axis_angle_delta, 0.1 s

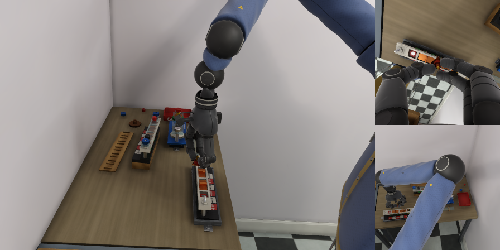R 562 32 123, 1 -1 -100, 74 -67 1, 4, tips 0 -16 159, 15 15 161, -15 8 158. Base. Camera 265 726 611, 40 -80 -45, -87 -48 8

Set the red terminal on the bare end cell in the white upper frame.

position: -3.2 3.0 -0.1; rotation: 0.03 0.02 1.00 14.0; gripper: 0.0; thumb: 0.0 0.5 -0.3; index: 0.0 -0.8 -0.5; middle: 0.0 0.0 0.0
base: 0.0 0.0 0.0
